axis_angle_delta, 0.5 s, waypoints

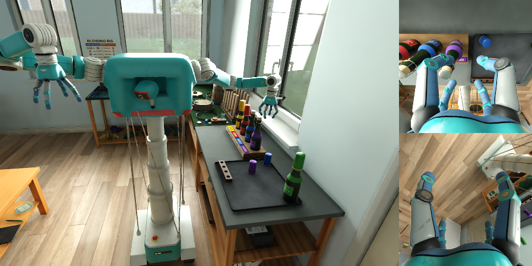R 367 -317 548, 0 0 -100, 0 100 0, 126, tips 0 -73 123, 72 0 123, 0 72 123, -72 0 123. L 16 688 309, -1 -1 -100, 71 71 -2, 58, tips 0 36 123, 35 0 123, 0 -35 123, -35 0 123. Base. Camera 1194 75 793, -89 14 -44, 15 99 2

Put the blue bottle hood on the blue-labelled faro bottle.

right position: 0.0 0.0 0.0; thumb: 0.0 0.0 0.0; index: 0.0 0.0 0.0; middle: 0.0 0.0 0.0; ring: 0.0 0.0 0.0
left position: 8.8 0.4 -7.1; rotation: 0.90 0.19 -0.38 0.4; gripper: 5.7; thumb: 0.0 0.0 0.0; index: 0.0 0.0 0.0; middle: 0.0 0.0 0.0; ring: 0.0 0.0 0.0
base: 0.0 0.0 0.0
